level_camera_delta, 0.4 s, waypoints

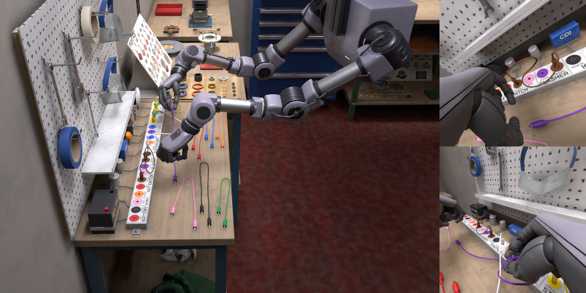R -184 875 1571, 19 77 -61, -85 -18 -49, 3, tips 15 38 124, 21 56 125, 5 56 125, -12 43 56, -28 40 51. L -155 914 1255, 0 100 -1, 95 0 31, 10, tips 15 -29 108, 22 -64 110, 5 -43 74, -11 -40 66, -27 -38 59. Base. Camera 1000, 0 56 83, 100 0 0

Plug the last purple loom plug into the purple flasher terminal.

R500500500500500500497t502519493i499490496m500491495r500499500l500499501 L500590500t500501500i500500500m500500499r500500499l500500500 B500500500
